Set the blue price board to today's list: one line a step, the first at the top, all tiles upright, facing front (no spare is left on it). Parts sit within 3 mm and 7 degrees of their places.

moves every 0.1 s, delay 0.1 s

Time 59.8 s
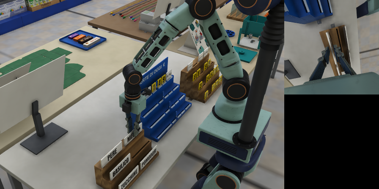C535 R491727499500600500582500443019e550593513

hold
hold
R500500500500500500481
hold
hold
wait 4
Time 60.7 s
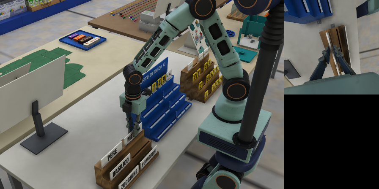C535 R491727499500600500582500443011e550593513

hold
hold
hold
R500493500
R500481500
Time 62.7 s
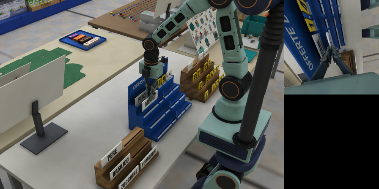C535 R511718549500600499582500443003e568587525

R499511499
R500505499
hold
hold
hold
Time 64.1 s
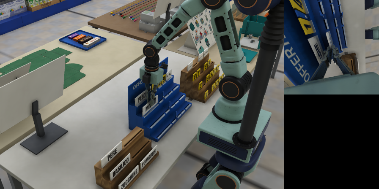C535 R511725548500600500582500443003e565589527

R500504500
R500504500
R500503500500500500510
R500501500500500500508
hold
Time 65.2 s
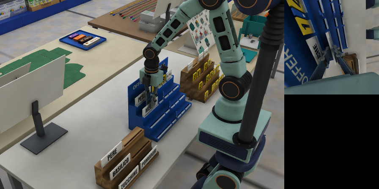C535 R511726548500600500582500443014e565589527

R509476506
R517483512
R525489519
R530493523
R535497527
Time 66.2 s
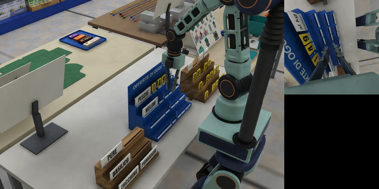C535 R542717572499600499582500443019e582584525

R544506534
R543506535501500499500
R543507535
R543508534
R544510534
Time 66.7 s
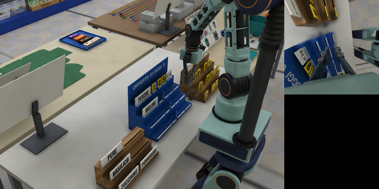C535 R563720588499600499582500443019e585586532

R543510534501500499500
R543511534
R542512534
R542514534
R540515535
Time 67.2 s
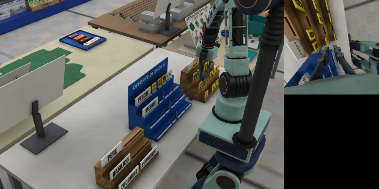C535 R589726609500600499582500443019e591593551

R538516535
R536518535
R531520533
R527521532501500499500
R520522529
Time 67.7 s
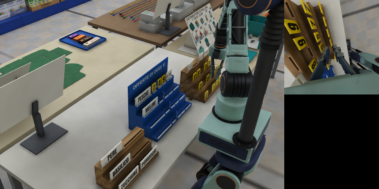C535 R608736627499600499582500443019e599606568

R512523524
R505524514
R501523505
R499515501
R499508500e496503503
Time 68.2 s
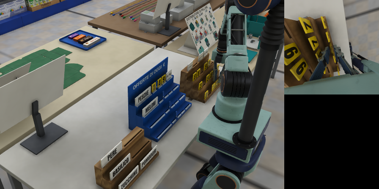C535 R613748636500600499582499443019e602614576

R499503500
hold
hold
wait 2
R500500500500500500481
hold
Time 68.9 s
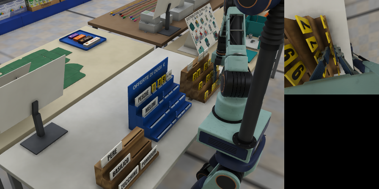C535 R613750636500600500582500443019e601615577

hold
hold
hold
hold
hold
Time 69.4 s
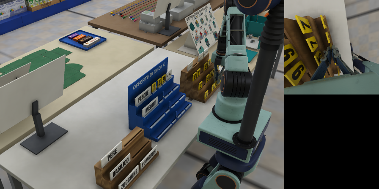C535 R613750636500600500582500443004e601615577

hold
R500493500
R500481499
R499471500
R497467503
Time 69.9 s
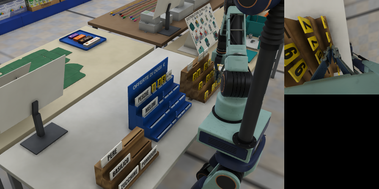C535 R613745636500600500582500443003e601611574

R493466502
R488469497
R483473490
R479476484
R475479479
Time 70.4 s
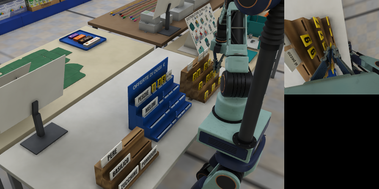C535 R608729634500600500582500443003e598604566

R470482474
R467485470
R465486468
R464488466
R462489464
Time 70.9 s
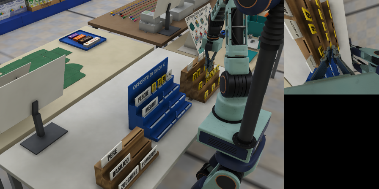C535 R590719618501600501582500443003e590591548

R461490463
R460491463
R460493464
R459494463
R460494463
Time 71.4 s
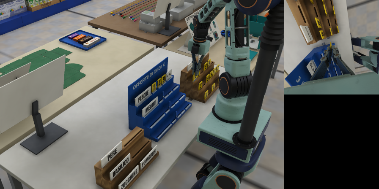C535 R568714598501600501582500443003e586586532

R460495464
R461497466
R461498467
R462499468
R463501470
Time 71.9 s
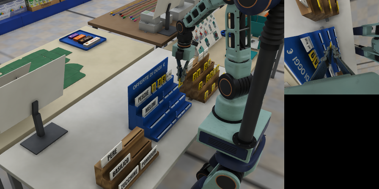C535 R547712579501600501582499443003e583584524

R464503475
R466505479
R470508485
R474511491
R481515496
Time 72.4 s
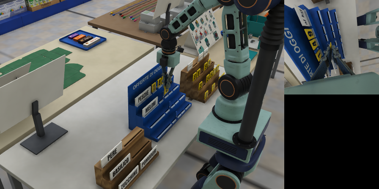C535 R529715567501600500582499443003e577585526

R491519500
R499517500
R501511500
R500505500
hold
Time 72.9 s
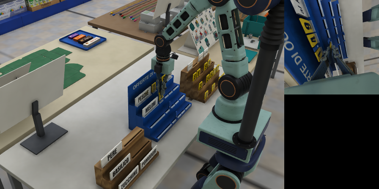C535 R525722567500600500582500443003e572587531

hold
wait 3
R500500501
R498501503
R498502504
hold
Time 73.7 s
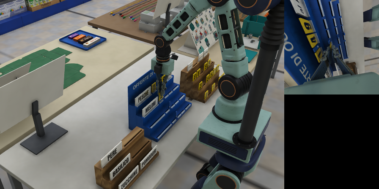C535 R525723567501600500582500443003e572588531

R500502500
R500504499
R500506500
R500506500
R500506500
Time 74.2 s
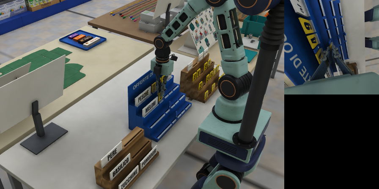C535 R525725568501600500582500443003e571588533

R500505500
R500503501500500500510
R500501501500500500508
hold
hold
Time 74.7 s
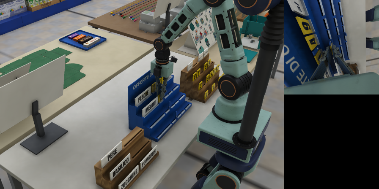C535 R525727568501600500582499443014e570589534

hold
hold
R500488499
R501476500
R510475505
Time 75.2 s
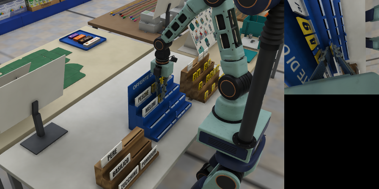C535 R525725568501600500582499443014e571589533

R519483511
R528490517
R533494521
R539497524
R543500527500500500505
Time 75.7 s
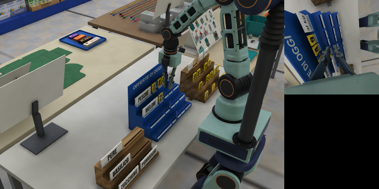C535 R536716575500600500582500443014e579585528

R545503529
R546506530
R546509531
R544510531
R542512531
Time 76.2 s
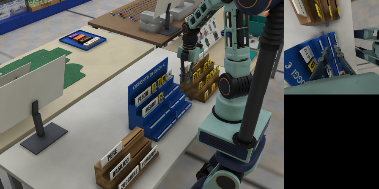C535 R560718590500600499582500443019e585586533

R539514530
R535517529
R530518528
R521520526
R513522522
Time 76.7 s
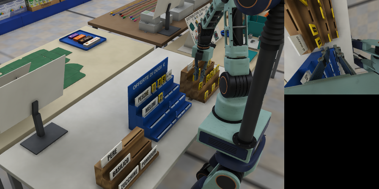C535 R581728608500600499582500443019e589593551

R506524513
R502523504
R500516499
R499508499
R499503500
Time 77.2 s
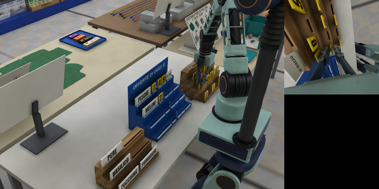C535 R584738612500600499582500443019e589598559

hold
hold
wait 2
R500500500500500500481
hold
hold
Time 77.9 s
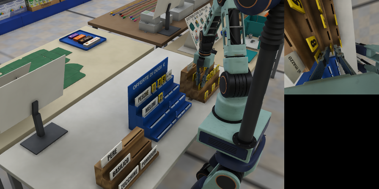C535 R583739612500600500582500443013e589598559

hold
hold
hold
R500493500
R500481500
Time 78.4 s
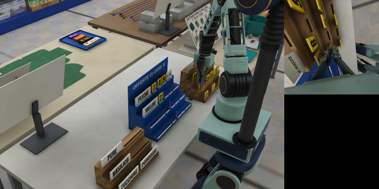C535 R583739612500600500582500443003e589598559

R497473495e497487479
R492473487
R484476481
R476479477
R469481476
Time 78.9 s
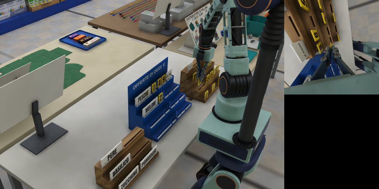C535 R579725606500600501582500443003e587590545

R462483474
R458485473
R455487473
R454489474
R455492475
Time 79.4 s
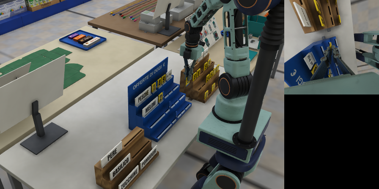C535 R557717592501600501582500443003e583586533

R457495477
R459498478
R466502482
R472506485
R481512490
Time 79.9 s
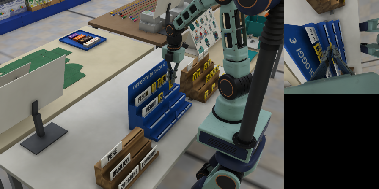C535 R537715581501600500582499443003e578586530

R492518496
R499518500
R501511500
R500505500
hold
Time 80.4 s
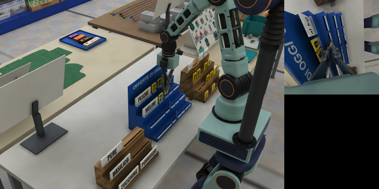C535 R532723579500600500582500443003e573589535

hold
hold
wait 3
R500501499
R500503499
R500505499
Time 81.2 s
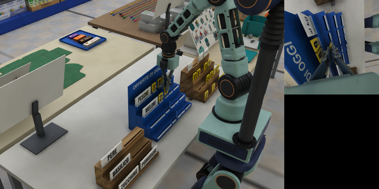C535 R532724578500600500582500443003e573589535

R500506500
R500506501
R500506500
R500505500
R500503500
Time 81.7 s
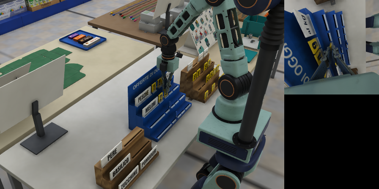C535 R532727578500600500582500443003e572590537

R500502500500500500510
R500501500500500500508
hold
hold
hold
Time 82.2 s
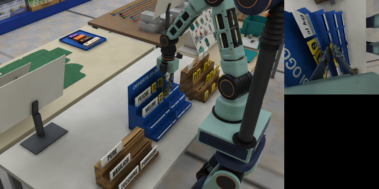C535 R532727578500600500582500443014e571590537

hold
R500487500
R501475501
R509474505
R518481511
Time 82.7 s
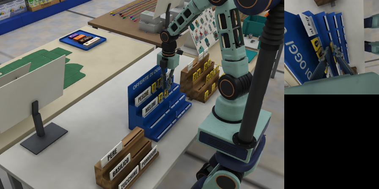C535 R533720579500600500582500443014e574588534

R527486518
R533490521
R538494524
R542497527500500500505
R544499530
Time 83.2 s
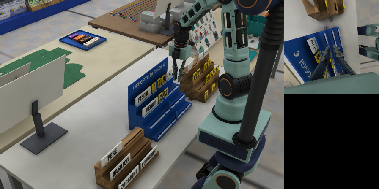C535 R552714591500600500582500443015e583586533

R545501531
R546504532
R545506532
R545508533
R543510534501500499500
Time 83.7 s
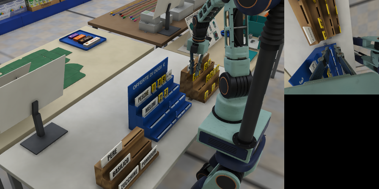C535 R574716607499600499582500443019e587588540

R540514534
R535516532
R530518531
R525520530
R517523526
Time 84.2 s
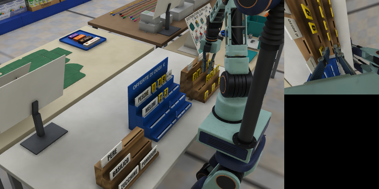C535 R593725624500600499582500443019e592596556

R511525521
R505525512
R501522504
R500515500
R499509500
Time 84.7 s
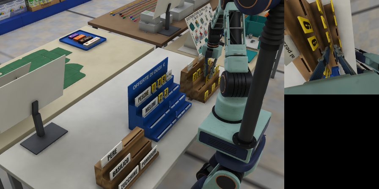C535 R598738632500600500582500443019e595606569

hold
hold
hold
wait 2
R500500500500500500481
hold
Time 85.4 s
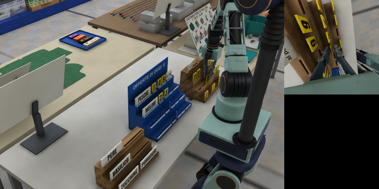C535 R597739632500600500582500443019e594607569

hold
hold
hold
hold
R500493500
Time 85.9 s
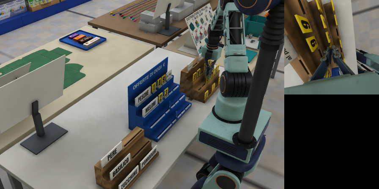C535 R597739632500600500582500443004e594607569

R500481500
R497473495
R491473486
R484477479
R477479473
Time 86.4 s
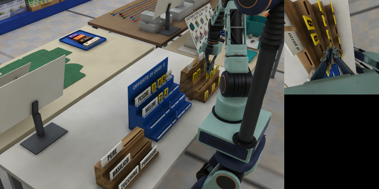C535 R595728628500600501582500443003e593599560

R471481469
R468483467
R463485466
R459487466
R457489467
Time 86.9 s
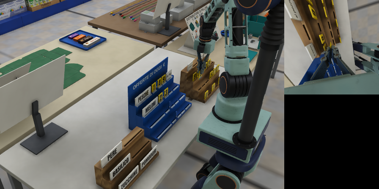C535 R577718611500600501582500443003e587589543

R456491469
R455493471
R455495473
R456498475
R459501479
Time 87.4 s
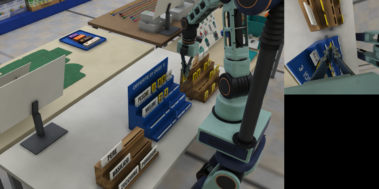C535 R553714594501600501582500443003e582587534

R465504482
R471508486
R480513491
R491519496
R499518500e490505509
